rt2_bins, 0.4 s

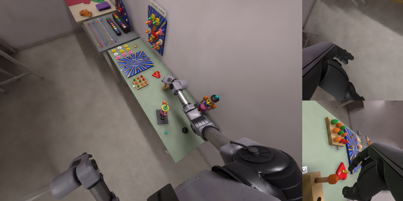R 630 -413 145, 46 -36 -81, 76 64 14, 21, tips 15 21 124, 23 71 125, 5 43 74, -11 40 66, -27 38 59. L 276 328 274, -34 28 -90, -93 1 36, 96, tips 15 12 123, 26 -105 124, 5 -106 125, -16 -106 122, -40 -102 103. Base. Head -28 66. Camera 213 -28 935, 36 -19 -91, -47 -88 0

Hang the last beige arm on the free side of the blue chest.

0 128 128 105 128 128 128 198 128 128 128 128 128 128 128 128 128 128 128 128 128 128 128 128 128 128 128 128 128 0 128 128 128 128 128 128 128 128 128 128 128 128 128 128 128 128 128 128 128 128
